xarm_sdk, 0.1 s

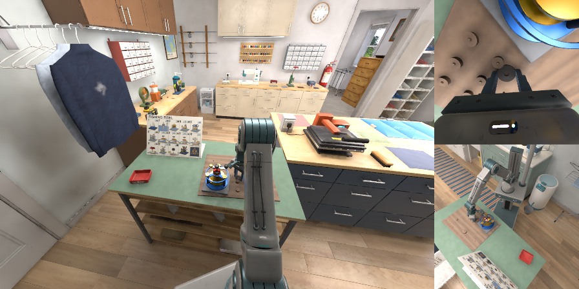R 569 -202 860, 0 0 -100, 91 42 0, 39. Base. Camera 22 123 1540, 78 -26 -57, -31 -95 0
arm.set_servo_cartesian([569.0, -201.8, 859.9, -180.0, -0.3, 115.1])
arm.set_gripper_position(305)
base.move(0.0, 0.0, 0.0)

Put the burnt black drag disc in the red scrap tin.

arm.set_servo_cartesian([570.0, -202.6, 868.4, -179.9, -0.4, 115.1])
arm.set_gripper_position(272)
